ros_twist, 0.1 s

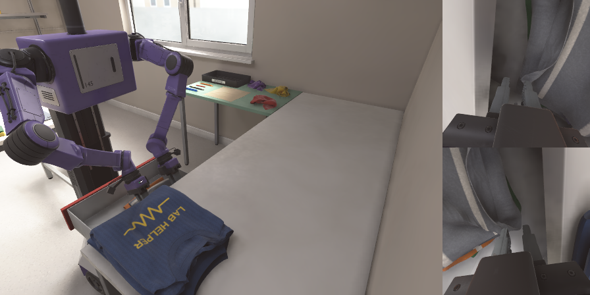R 389 -119 722, 54 -7 -84, 83 -11 54, 24. L 417 45 723, 54 -7 -84, -83 10 -54, 24. Base. Camera 982 -617 1416, -41 76 -50, 88 48 0

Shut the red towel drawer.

right_twist: {linear: {x: -0.019, y: 0.001, z: 0.040}, angular: {x: 0.00, y: 0.00, z: 0.00}}
right_gripper: {position: 0.024}
left_twist: {linear: {x: -0.023, y: 0.005, z: 0.032}, angular: {x: 0.00, y: 0.00, z: 0.00}}
left_gripper: {position: 0.024}
cmd_vel: {linear: {x: 0.000, y: 0.000}, angular: {z: 0.00}}
